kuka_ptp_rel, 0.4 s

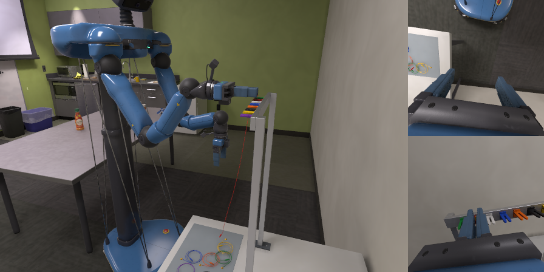R joints 13 33 108 19 -53 168, 748 -303 1393, 100 5 0, 5 -100 0, 9. L joints -25 25 85 0 -109 25, 532 9 982, 0 0 -100, 0 100 0, 94. Torso joints 787. Base. Camera 909 -1105 1530, -36 87 -34, 92 39 0

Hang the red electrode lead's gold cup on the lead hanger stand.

R: PTP_REL {A1 -0.16, A2 -0.29, A3 -1.09, A4 0.16, A5 1.31, A6 -0.46}
R: GRIP(6.1)
L: PTP_REL {A1 0.00, A2 -0.03, A3 0.07, A4 0.00, A5 -0.02, A6 0.00}
